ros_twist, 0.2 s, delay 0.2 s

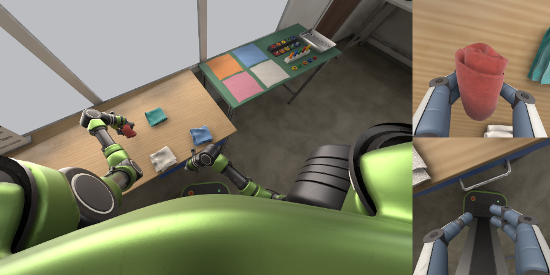R 263 42 863, 6 4 -100, 20 -98 -2, 31, tips 0 -24 145, 12 23 146, -12 24 146. L 538 462 868, 6 2 -100, 47 -88 1, 16, tips 0 18 144, 12 -16 145, -12 -15 145. Base. Head -5 66. Camera 92 -4 1663, 41 -4 -91, -9 -100 0

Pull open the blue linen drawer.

right_twist: {linear: {x: 0.000, y: -0.013, z: -0.021}, angular: {x: -0.13, y: -0.25, z: 0.59}}
right_gripper: {position: 0.019}
right_thumb: {thumb_x: 0.000, thumb_y: 0.012, thumb_z: -0.006}
right_index: {index_x: 0.000, index_y: -0.015, index_z: -0.001}
right_middle: {middle_x: 0.000, middle_y: -0.016, middle_z: -0.001}
left_twist: {linear: {x: -0.041, y: -0.021, z: 0.006}, angular: {x: 0.04, y: -0.05, z: -0.03}}
left_gripper: {position: 0.001}
left_thumb: {thumb_x: 0.000, thumb_y: 0.000, thumb_z: 0.000}
left_index: {index_x: 0.000, index_y: 0.000, index_z: 0.000}
left_middle: {middle_x: 0.000, middle_y: 0.000, middle_z: 0.000}
cmd_vel: {linear: {x: 0.000, y: 0.000}, angular: {z: 0.00}}
head: {pan: 0.00, tilt: 0.00}
